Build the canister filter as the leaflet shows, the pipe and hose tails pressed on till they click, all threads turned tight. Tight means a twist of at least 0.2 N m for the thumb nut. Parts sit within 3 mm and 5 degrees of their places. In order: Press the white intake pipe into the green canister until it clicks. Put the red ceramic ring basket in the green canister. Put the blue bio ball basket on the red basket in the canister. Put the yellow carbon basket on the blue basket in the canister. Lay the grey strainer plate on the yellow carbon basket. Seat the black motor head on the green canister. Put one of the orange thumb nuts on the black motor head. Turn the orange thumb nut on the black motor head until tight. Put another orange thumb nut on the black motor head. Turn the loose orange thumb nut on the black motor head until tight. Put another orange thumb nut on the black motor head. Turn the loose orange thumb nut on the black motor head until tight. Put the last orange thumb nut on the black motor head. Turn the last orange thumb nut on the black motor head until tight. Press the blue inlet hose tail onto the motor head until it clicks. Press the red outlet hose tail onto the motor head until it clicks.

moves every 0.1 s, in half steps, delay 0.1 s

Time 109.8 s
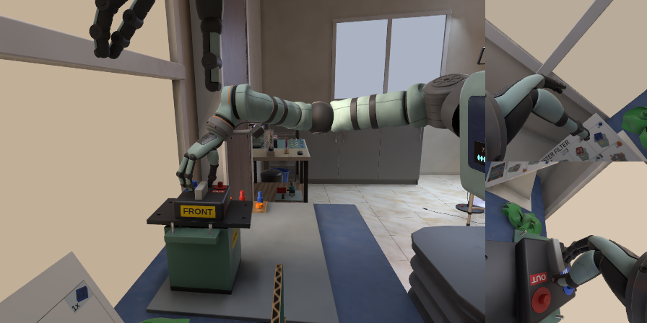C513 R474545403489599505419494442034t512516605i520563606m505562605e554517461 L482492319466594505593534487081t513510603i518411604m503410605e561465251

R505498496497536497500
R506498498495538498500
R506498498494538496500
R504498499496536495500
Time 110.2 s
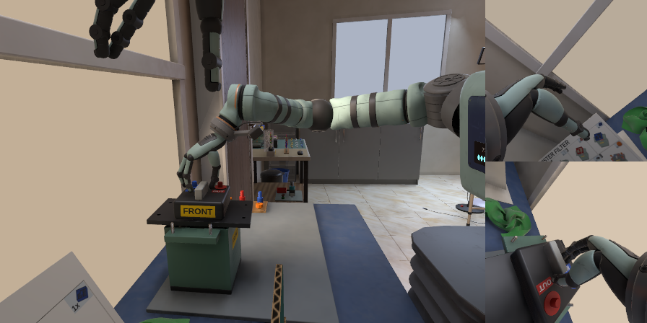C513 R475546403493600504406495467034t512516605i520563606m505562605e553515460 L482492319466594505593534487081t513510603i518411604m503410605e561465251

R506498498496536495500
R506498498494536496500
R506498498494536496500
R506498498496534495500
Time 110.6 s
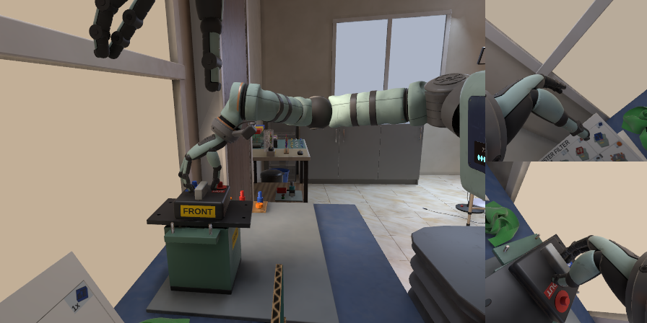C513 R476546402498600502400498494034t512516605i520563606m505562605e551513458 L482492319466594505593534487081t513510603i518411604m503410605e561465251

R504496499497522499500
hold
hold
hold
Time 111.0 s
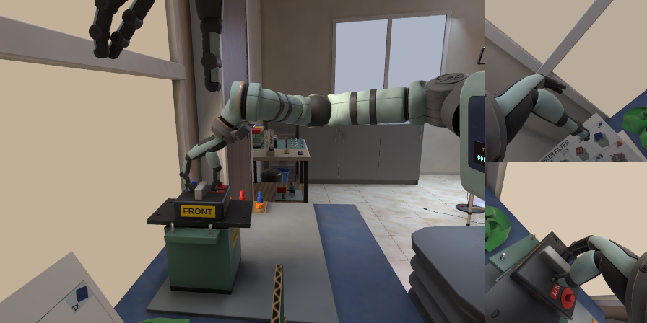C513 R476546402499600500400499508034t512516605i520563606m505562605e550511456 L482492319466594505593534487081t513510603i518411604m503410605e561465251

hold
R503498501
R501498504
hold
R503498501
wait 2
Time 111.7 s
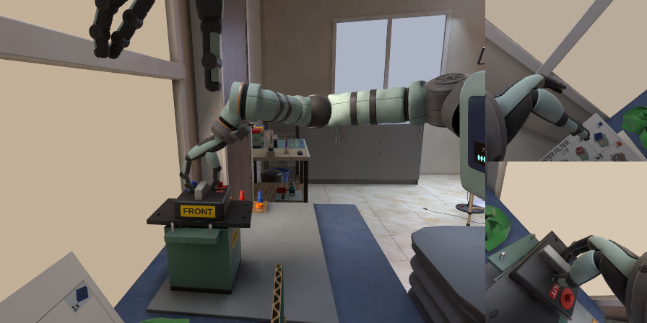C513 R476546402499600500400499507034t512516605i520563606m505562605e550512456 L482492319466594505593534487081t513510603i518411604m503410605e561465251

R504494499499500498500t500506500i500493500m500495500
R505494496t500512500i500488500m500489500
Rt500505499i500497499m500498500
R504496499t501514496i499493498m500494498
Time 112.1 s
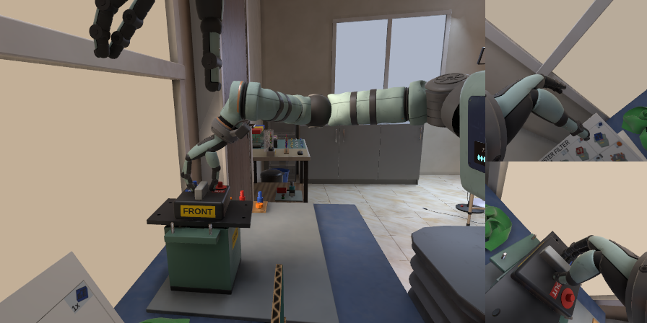C513 R476546401500600500400500507021t512522605i520555606m505556605e550511455 L482492319466594505593534487081t513510603i518411604m503410605e561465251

Rt500502500i500496500m500497500
Ri500496500
Rt500494501i500502500m500497501
Rt501506498i499497499m500498499
